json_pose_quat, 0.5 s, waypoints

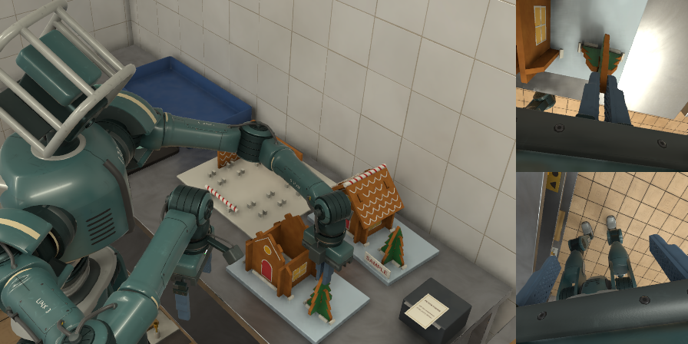R 336 -108 1170, 0 0 -100, 0 -100 0, 110. L 549 150 1002, 0 -1 -100, 85 -53 0, 8. Base. Camera 634 -852 2061, -19 77 -61, 97 26 2
{"right": {"position": [0.336, -0.108, 1.170], "rotation": [0.001, -1.000, 0.001, 0.000], "gripper": 0.110}, "left": {"position": [0.549, 0.150, 1.002], "rotation": [0.004, 0.875, 0.483, -0.004], "gripper": 0.008}, "base": [0.000, 0.000, 0.000]}

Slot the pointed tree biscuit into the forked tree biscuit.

{"left": {"position": [0.549, 0.150, 0.988], "rotation": [0.004, 0.878, 0.479, -0.003]}}
